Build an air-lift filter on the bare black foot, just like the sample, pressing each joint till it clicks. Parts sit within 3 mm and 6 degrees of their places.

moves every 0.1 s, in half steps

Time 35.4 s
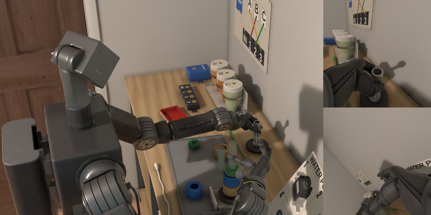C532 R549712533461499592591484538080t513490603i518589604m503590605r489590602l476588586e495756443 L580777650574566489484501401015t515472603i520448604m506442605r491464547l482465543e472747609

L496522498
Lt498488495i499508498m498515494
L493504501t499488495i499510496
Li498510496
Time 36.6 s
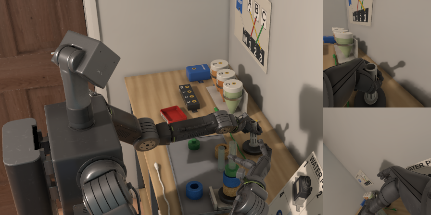C532 R549712533461499592591485538080t513490603i518589604m503590605r489590602l476588586e495756443 L580780649574567489484500401000t514462601i522458602m507457602r491464546l482465543e472747608

Li495511495m498509495
Li495511494
Lt500476487i495513493m498510494
L494510502i498516492m501512492
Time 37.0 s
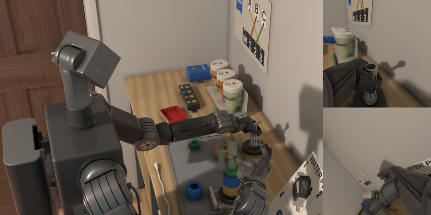C532 R549712533461499592591485538080t513490603i518589604m503590605r489590602l476588586e495756443 L581780649574566489484500401000t513462601i517456603m503456604r491464546l482465543e472747608

L494514502
hold
hold
hold
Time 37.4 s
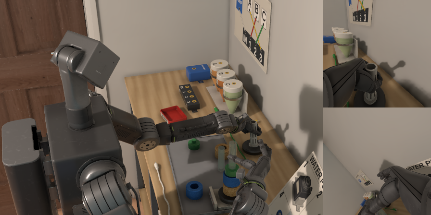C532 R549712533461498592591484538080t513490603i518589604m503590605r489590602l476588586e495756443 L581780649574566489484500401000t513462602i518457603m504457603r491464546l482465543e473747608

hold
L494516502
L494520502i497516491m500512492
hold
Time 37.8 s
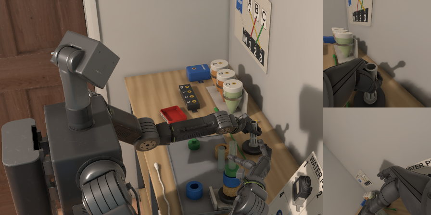C532 R549712533461498592591484538080t513490603i518589604m503590605r489590602l476588586e495756443 L581780649574567489484501401000t513462602i519458603m504457603r491464546l482465543e473747608

L495520504
Lt504473483i497512494m500511493
hold
hold
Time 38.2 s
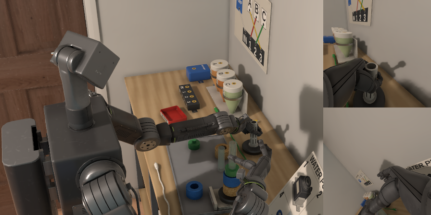C532 R549712533461498592591484538080t513490603i518589604m503590605r489590602l476588586e495756443 L581780649574567489484501401000t514461601i519457604m504457603r491464546l482465543e473747607

L494520505
L494524505t504473483
hold
hold
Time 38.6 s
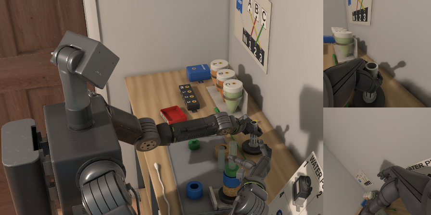C532 R549712532461498592591484538080t513490603i518589604m503590605r489590602l476588586e495756443 L581781648574567489484501401000t515461601i519456604m505457603r491464546l482465543e473747607

hold
hold
L495510504t502479488i498511494m500509494
L497500500t500493497i499504499m500503499
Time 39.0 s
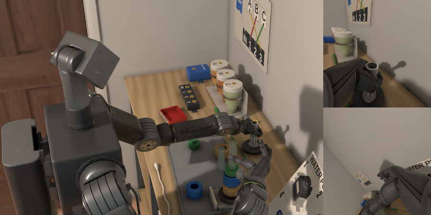C532 R549712532461498592591484538080t513490603i518589604m503590605r489590602l476588586e495756444 L581781648573567489484501401000t515461601i520456604m504457603r491464546l482465543e473747607

Lt500501500i499499500m501500500
L497500500t500501500i499498500m502500499
Lt500501500i500498500m500499499
Lt500501500i500498500m500498500
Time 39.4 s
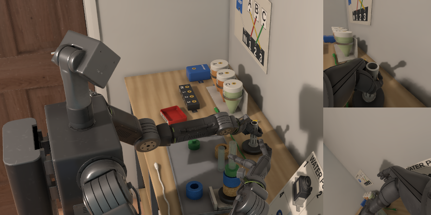C532 R549712533461499592591485538080t513490603i518589604m503590605r489590602l476588586e495756443 L581781648573567489485500401000t516464602i520453604m504455603r491464546l482465543e473747607

Lt499506500i500494500m500493500r500500501l500501501
Lt497517502i500488501m500484501r500501504l500500502
L498498501t497524502i500483501m500476500r500502506l500502504
Lt498519502i500485501m501482501r500500504l500501502
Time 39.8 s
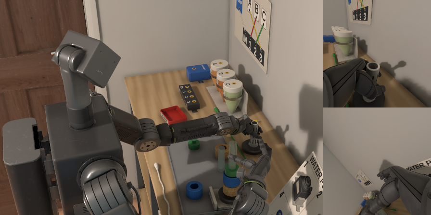C532 R549712533461499592591485538080t513490603i518589604m503590605r489590602l476588586e495756443 L581781649574567489485500401032t513482604i520439605m505436604r491466550l481466546e473747607

Lm501492501r500500503l501502503
Lr500500503l501501503
Lr500500504
Lr500500504
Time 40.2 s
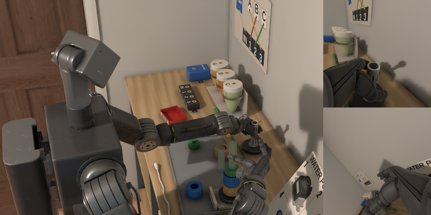C532 R549712533461499592591485538080t513490603i518589604m503590605r489590602l476588586e495756443 L581781649574567489485500401044t513489604i520433606m506432605r491465553l482468549e473747607

Li500499500r500500505l500500501
L496498498t500502500i500497500m500498500r500501504
L476484503t500508500i500492500m500493500r500501504
L454470506t500513500i500487500m500487500
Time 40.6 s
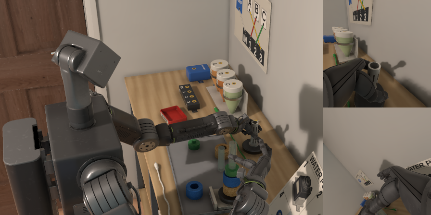C532 R549713533461499592591485538080t513490603i518589604m503590605r489590602l476588586e495756443 L579780649574567489485500401053t513493604i520428606m506428605r492466558l482468550e472748607

L433458508t500512500i500488500m500488500r500501500
L423456506r500500499
L418468498500500497500r500500498e419526526
L416486486499498496500e413530516
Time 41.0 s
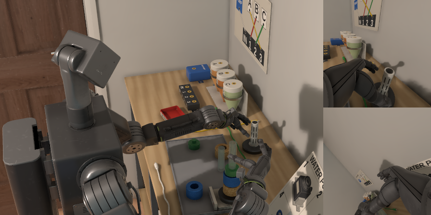C532 R549712533461499592591485538080t513490603i518589604m503590605r489590602l476588586e495756443 L567774650574566489485500401073t513503604i520418606m506418605r492467557l482468550e460752612

L404504470499496493500r500500498e399538501
L392516459499496490500e386544486
L380524451498494489500e374544475
L377528451498494489500
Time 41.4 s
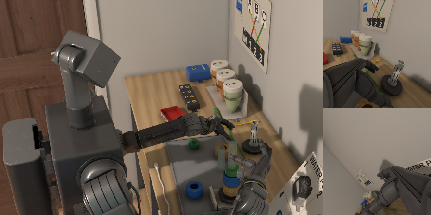C532 R549712533461499592591485538080t513490603i518589604m503590605r489590602l476588586e495756443 L551776644577563491488500401073t513503604i520418606m506418605r492467556l482468550e443759611

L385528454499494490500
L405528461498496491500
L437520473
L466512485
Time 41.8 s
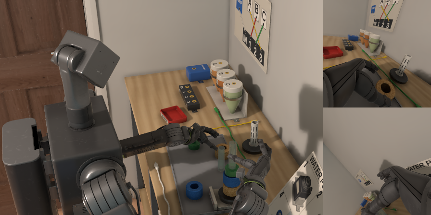C532 R549712533461499592591485538080t513490603i518589604m503590605r489590602l476588586e495756443 L537780638580559492490500400073t513503604i520418606m506418605r492467556l482468550e426763605

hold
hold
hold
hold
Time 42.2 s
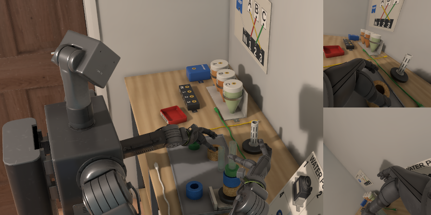C532 R549712533461499592591485538080t513490603i518589604m503590605r489590602l476588586e495756443 L536781638580559492490500400073t513503604i520418606m506418605r492467556l482468550e424763604

hold
hold
L499500498
hold
L499500498
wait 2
L482498495502496499500
L468496491502494499500
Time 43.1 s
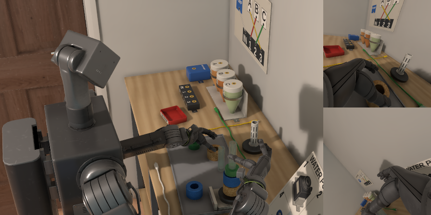C532 R549712533461499592591485538080t513490603i518589604m503590605r489590602l476588586e495756443 L536781638580559492491500400073t513503604i520418606m506418605r492467556l482468550e424764604

L455496489502492499500
L454496487500492500500e464504481
L466496492e475502487
L482498495500496500500e488500495
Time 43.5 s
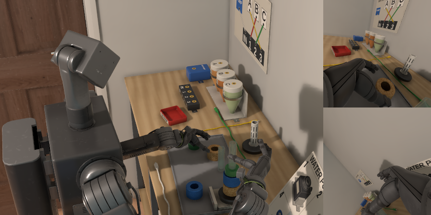C532 R549712533461499592591485538080t513490603i518589604m503590605r489590602l476588586e495756443 L529780636581559496495500400073t513503604i520418606m506418605r492467556l482468550e418764601

hold
hold
hold
hold
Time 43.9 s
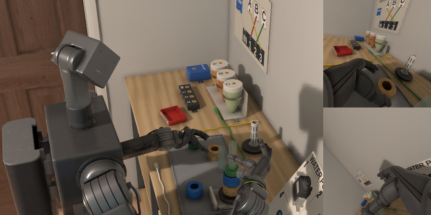C532 R549712533461499592591485538080t513490603i518589604m503590605r489590602l476588586e495756443 L528780636581559497496500400073t513503604i520418606m506418605r492467556l482468550e418764600

L516518497
L533538498
L546550497
L543546497t500496500i500501500m500503500
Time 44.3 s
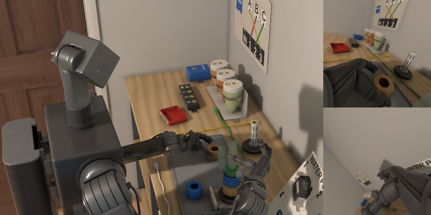C532 R549713533461499592591485538080t513490603i518589604m503590605r489590602l476588586e495756443 L533786636581559496496500400073t513503604i520418606m506418605r492467556l482468550e422766599

L529532496t500491500i500507500m500508500
Lt500487500i500511500m500512500
Lt500495500i500510500m500510500
Lt500495500i500503500m499500500
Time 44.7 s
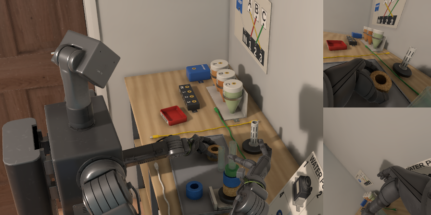C532 R549712533461499592591485538080t513490603i518589604m503590605r489590602l476588586e495756443 L536789636581559496496500400054t513494604i520427606m506427605r492467556l482468550e426767597

Lt500499500i500498500m499500500
Lt500492500i500500499m500503500
L498500501t500486499i500505500m500507499r500500498l501499498
Lt501482499i499508500m500510499
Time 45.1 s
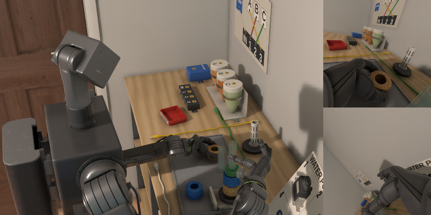C532 R549712533461499592591485538080t513490603i518589604m503590605r489590602l476588586e495756443 L536789636581559496496500400052t513492604i520428605m505427605r492467555l482467549e426767597

L501488502r500500497
L507468505500502500500t500482498i499508499m500510498l500500498
L525442513500506500500r500500497e520484541
L545418524500510500500l500500498e539474562
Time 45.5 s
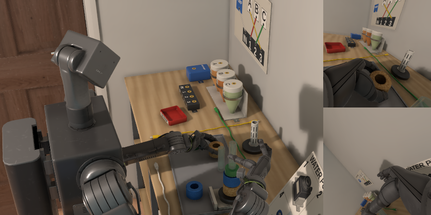C532 R549712533461499592591485538080t513490603i518589604m503590605r489590602l476588586e495756443 L538786636581559496495500400051t513492605i519428605m505428605r492467552l482467547e427766599

L563402535500512500500r500500498l500499498e560464575
L577394542500514500500t501482498i500507500r500500498e574456578
L586392547499516498500
L593392546500516497500r500499498l500499498
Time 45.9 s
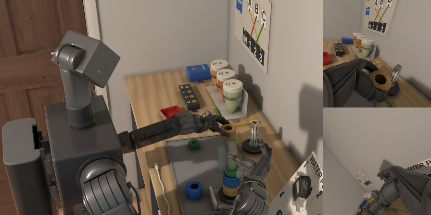C532 R549713533461499592591485538080t513490603i518589604m503590605r489590602l476588586e495756443 L551768643580559489486500401052t512492605i520428605m505427605r492467550l482466545e438760611

L601406545500516500500
L609426542500516500500
L607456537500514500500
L595486526500512500500r500499499
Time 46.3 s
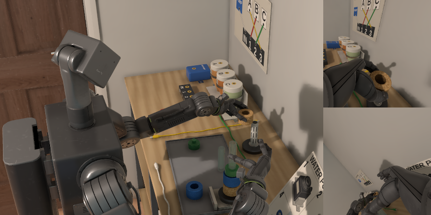C532 R549713533461499592591485538080t513490603i518589604m503590605r489590602l476588586e495756443 L568758650579559482478499402052t512492605i520428605m505427605r492466548l482465543e454751617

L569502514502510499500
L539506505
hold
hold
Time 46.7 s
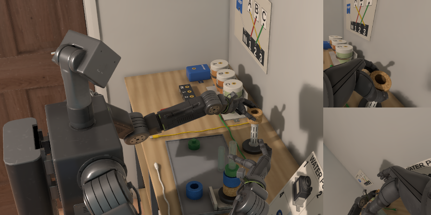C532 R549712533461499592591485538080t513490603i518589604m503590605r489590602l476588586e495756443 L575759651578558479475500403052t512492605i520428605m505427605r492465548l482465543e463747617

hold
L499498498t502482498r500499499
hold
L499502498497500500500
L499506496494500500500
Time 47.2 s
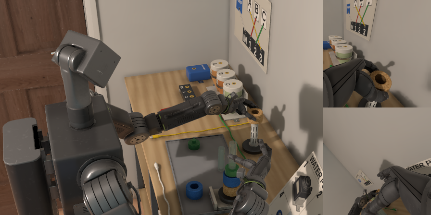C532 R549713533461499592591485538080t513490603i518589604m503590605r489590602l476588586e495756443 L575759651579558479475500403052t513492605i520428605m505428605r492464547l482465543e463747617

L499508496
L499510496
L497510497
L499512498
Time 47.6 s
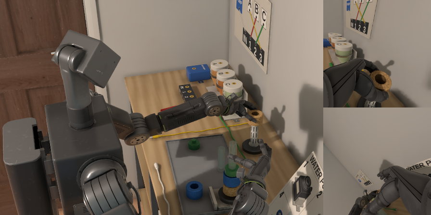C532 R549712533461499592591485538080t513490603i518589604m503590605r489590602l476588586e495756443 L576761650579558478475498403052t513492605i520428605m505428605r492464547l482465543e463747616

hold
hold
hold
hold
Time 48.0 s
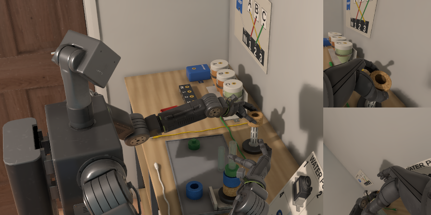C532 R549712533461499592591485538080t513490603i518589604m503590605r489590602l476588586e495756443 L576762650579558478475498403052t513492605i520428605m505428605r492464547l482465543e463747616

L496520498e500500500
L496542498e500504494
L496564498e502510487
L499576498e505512482
